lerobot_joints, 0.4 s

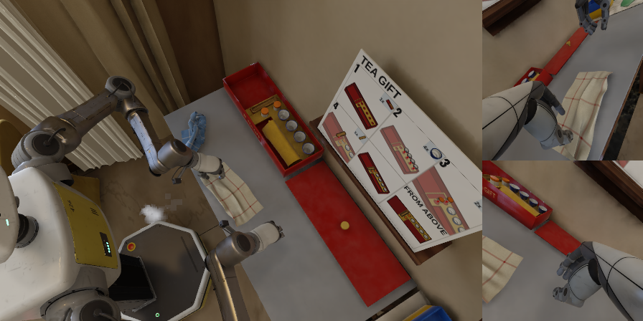R joints 46 63 -73 133 22 -77 88, 545 -205 113, 0 0 -100, 100 1 0, 24, tips 15 31 134, 25 71 135, 6 71 135, -12 71 132. L joints 42 49 -75 133 19 -74 68, 489 89 73, -2 1 -100, -89 46 2, 20, tips 14 -25 134, 17 -76 136, 7 -47 80, -11 -43 71. Torso joints 761. Base. Camera 448 -347 1169, 14 37 -92, 88 -48 -6
{"right_j1.pos": 46.0, "right_j2.pos": 62.6, "right_j3.pos": -72.7, "right_j4.pos": 133.2, "right_j5.pos": 22.5, "right_j6.pos": -77.2, "right_j7.pos": 87.5, "right_grip.pos": 23, "right_thumb_x.pos": 15.3, "right_thumb_y.pos": 30.5, "right_thumb_z.pos": 134.2, "right_index_x.pos": 24.5, "right_index_y.pos": 70.9, "right_index_z.pos": 135.3, "right_middle_x.pos": 6.3, "right_middle_y.pos": 71.2, "right_middle_z.pos": 135.3, "right_ring_x.pos": -11.5, "right_ring_y.pos": 71.1, "right_ring_z.pos": 131.5, "left_j1.pos": 42.0, "left_j2.pos": 49.3, "left_j3.pos": -74.7, "left_j4.pos": 133.1, "left_j5.pos": 18.6, "left_j6.pos": -73.6, "left_j7.pos": 67.5, "left_grip.pos": 20, "left_thumb_x.pos": 14.3, "left_thumb_y.pos": -25.0, "left_thumb_z.pos": 134.3, "left_index_x.pos": 16.6, "left_index_y.pos": -76.0, "left_index_z.pos": 136.0, "left_middle_x.pos": 6.8, "left_middle_y.pos": -47.1, "left_middle_z.pos": 80.3, "left_ring_x.pos": -11.0, "left_ring_y.pos": -43.1, "left_ring_z.pos": 71.2, "t1.pos": 761.1, "forward.pos": 0.0, "left.pos": 0.0, "turn_left.pos": 0.0}

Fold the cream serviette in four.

{"right_j1.pos": 46.0, "right_j2.pos": 62.6, "right_j3.pos": -72.7, "right_j4.pos": 133.2, "right_j5.pos": 22.4, "right_j6.pos": -77.1, "right_j7.pos": 87.5, "right_grip.pos": 24, "right_thumb_x.pos": 15.0, "right_thumb_y.pos": 30.6, "right_thumb_z.pos": 134.2, "right_index_x.pos": 24.5, "right_index_y.pos": 70.9, "right_index_z.pos": 135.3, "right_middle_x.pos": 6.3, "right_middle_y.pos": 71.5, "right_middle_z.pos": 135.2, "right_ring_x.pos": -11.5, "right_ring_y.pos": 71.1, "right_ring_z.pos": 131.5, "left_j1.pos": 48.2, "left_j2.pos": 51.0, "left_j3.pos": -77.0, "left_j4.pos": 129.6, "left_j5.pos": 27.6, "left_j6.pos": -59.9, "left_j7.pos": 53.4, "left_grip.pos": 19, "left_thumb_x.pos": 14.3, "left_thumb_y.pos": -24.8, "left_thumb_z.pos": 134.3, "left_index_x.pos": 16.4, "left_index_y.pos": -76.3, "left_index_z.pos": 136.0, "left_middle_x.pos": 6.8, "left_middle_y.pos": -47.0, "left_middle_z.pos": 80.3, "left_ring_x.pos": -11.0, "left_ring_y.pos": -43.0, "left_ring_z.pos": 71.5, "t1.pos": 761.3, "forward.pos": -0.1, "left.pos": -0.1, "turn_left.pos": 0.0}
